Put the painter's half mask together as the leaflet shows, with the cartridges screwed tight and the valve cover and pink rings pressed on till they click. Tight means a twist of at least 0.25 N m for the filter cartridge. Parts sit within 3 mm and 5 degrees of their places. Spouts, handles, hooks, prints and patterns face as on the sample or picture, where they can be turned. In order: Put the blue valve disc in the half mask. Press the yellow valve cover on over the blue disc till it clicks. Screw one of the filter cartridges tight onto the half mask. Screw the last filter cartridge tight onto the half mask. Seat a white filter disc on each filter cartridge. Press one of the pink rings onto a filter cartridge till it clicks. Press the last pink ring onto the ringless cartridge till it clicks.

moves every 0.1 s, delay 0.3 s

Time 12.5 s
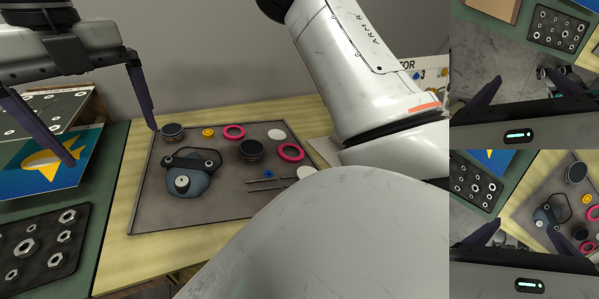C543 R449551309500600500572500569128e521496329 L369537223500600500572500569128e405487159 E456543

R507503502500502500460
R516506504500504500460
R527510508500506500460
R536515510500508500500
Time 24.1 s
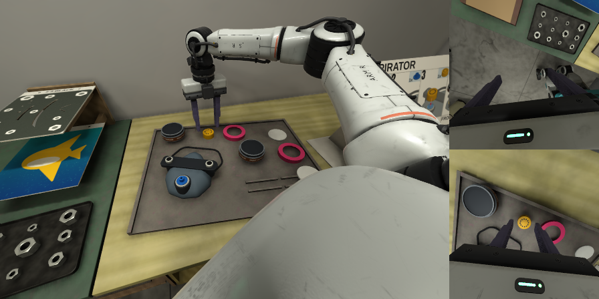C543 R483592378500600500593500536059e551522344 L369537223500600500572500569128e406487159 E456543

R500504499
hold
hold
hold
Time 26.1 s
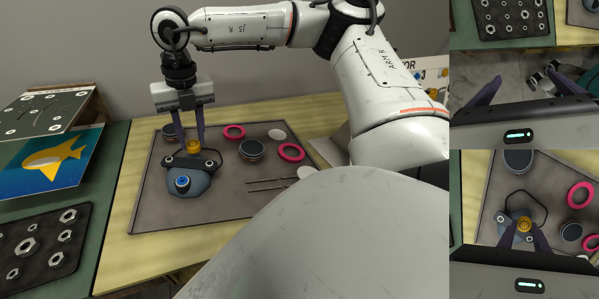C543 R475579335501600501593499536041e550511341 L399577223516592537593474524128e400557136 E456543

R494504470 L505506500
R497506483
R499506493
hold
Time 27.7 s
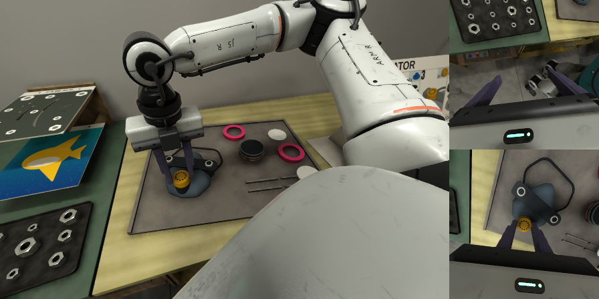C543 R471585316499600500593500536041e542510341 L403583223519589541595472517128e406566135 E456543

R500503501
R500500501
R499500501
R499501501
R499503501
R500504501
R500506501
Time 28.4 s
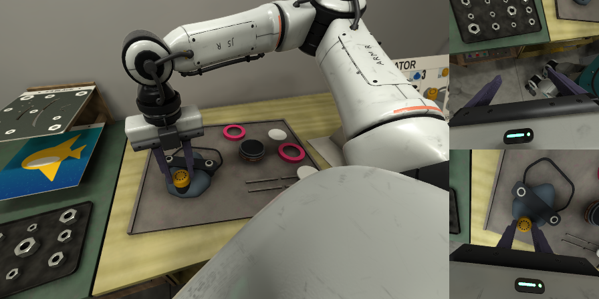C543 R471585316500600500593500536041e542510341 L403583222519589541595472517128e406566135 E456543

hold
R500507501
L499500501
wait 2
R500503500
R500500500
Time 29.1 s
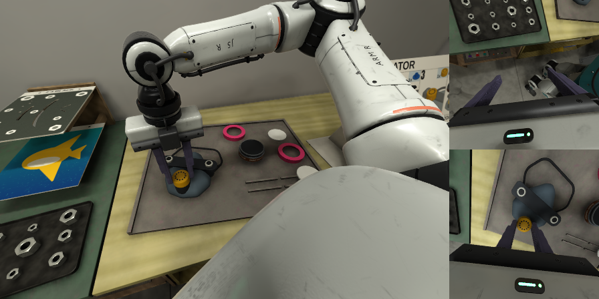C543 R471585317499600500593500536041e542511341 L403583223519589541595472517128e406566135 E456543

R500500500
hold
R500502500
R500504500
R500505500
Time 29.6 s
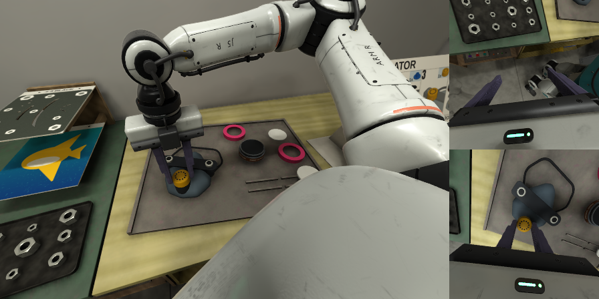C543 R471585316500600500593500536041e542510341 L403583222519589541595472517128e406566135 E456543

R500506500
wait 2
R500503501
R499499502e500497499
hold
R499501502
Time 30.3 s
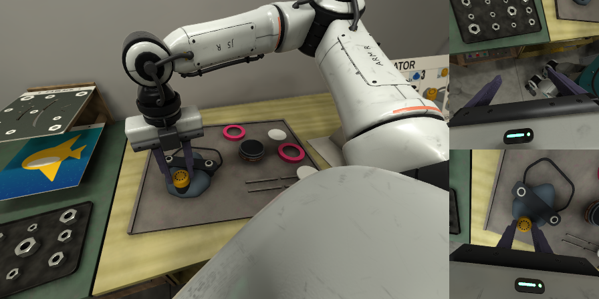C543 R471585316499600500593500536041e542511341 L403583223519589541595472517128e406566135 E456543

R500503501
R500504501
R500505501
R500506501
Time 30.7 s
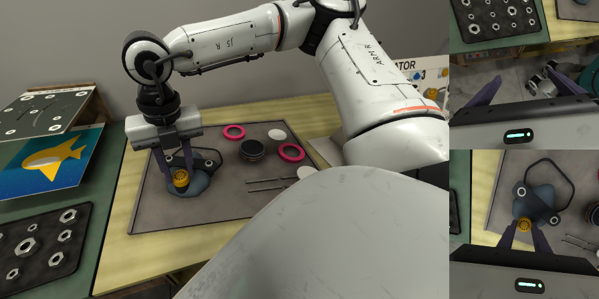C543 R471585317500600500593500536041e542510341 L403583223519589541595472517128e406566135 E456543

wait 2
R499502500
R498499500
hold
R499500500
R500502500
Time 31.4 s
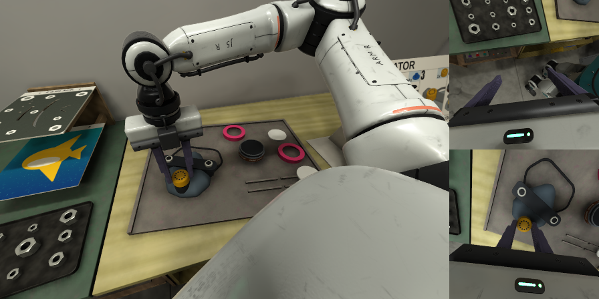C543 R471585317500600500593500536041e542510341 L403583223519589541595472517128e406566135 E456543

R500504500
R500505500
R500506500
hold
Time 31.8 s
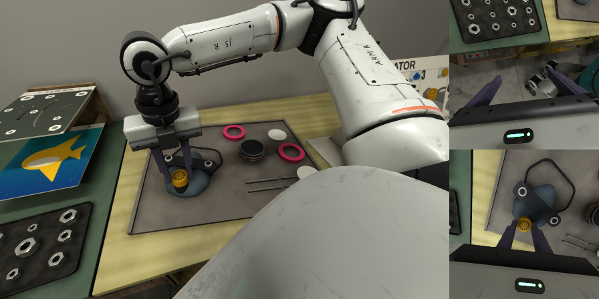C543 R470585317500600500593500536041e542510341 L403583223519589541595472517128e406566135 E456543

hold
R501502501
R501499502
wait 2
R500502500
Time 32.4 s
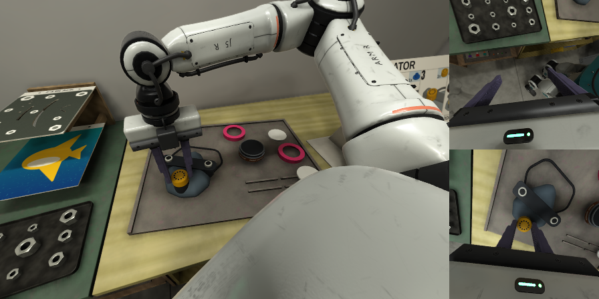C543 R471585317500600500593500536041e542510341 L403583223519589541595472517128e406566135 E456543

R500504500
R500505500
R500506500
hold
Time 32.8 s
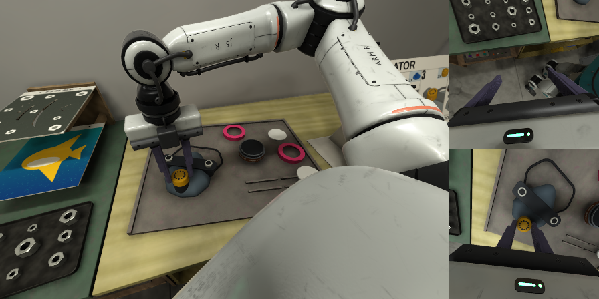C543 R471585317499600500593500536041e542511341 L403583223519589541595472517128e406566135 E456543

hold
R501511500
R501516500
R500520500
R501523500
R501524500
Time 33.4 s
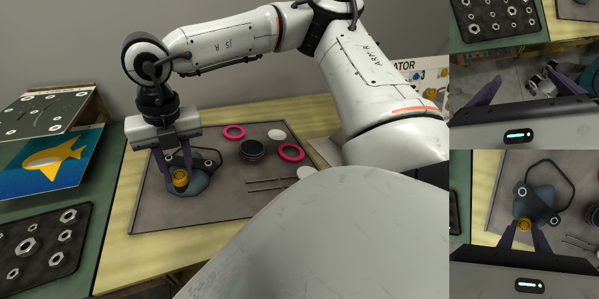C543 R470586317499600500593500536041e542511341 L403583223519589541595472517128e406566135 E456543

R501520500
R501509500e499501500
R501500500e501497499
R501498500
